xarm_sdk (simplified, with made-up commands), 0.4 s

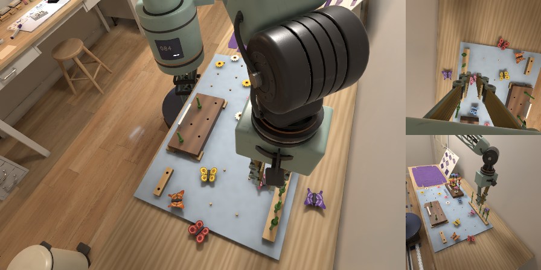R 896 405 1027, -2 -1 -100, -33 -94 2, 20. Base. Camera 1092 349 1531, -53 -17 -83, -7 99 -15
arm.set_servo_cartesian([896.2, 405.0, 1027.0, 178.9, 0.7, -19.6])
arm.set_gripper_position(97)
base.move(0.0, 0.0, 0.0)

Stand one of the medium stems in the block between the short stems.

arm.set_servo_cartesian([923.8, 441.3, 998.4, 180.1, 0.0, -19.5])
base.move(-0.1, 0.0, 0.0)
